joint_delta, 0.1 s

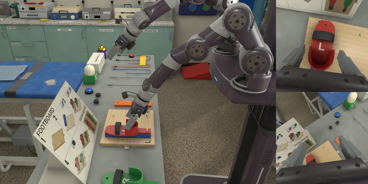R joints -22 21 43 56 -44 38 -107, 625 -60 1192, 59 -22 -78, -35 -94 0, 91. L joints -14 33 89 22 -48 12 -117, 542 103 903, 47 4 -88, 7 -100 -1, 90. Torso joints 862. Base. Camera 405 993 1571, 9 -87 -49, -99 -10 0

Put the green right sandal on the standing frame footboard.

R500500500500500500501500 L516380526600512486467500
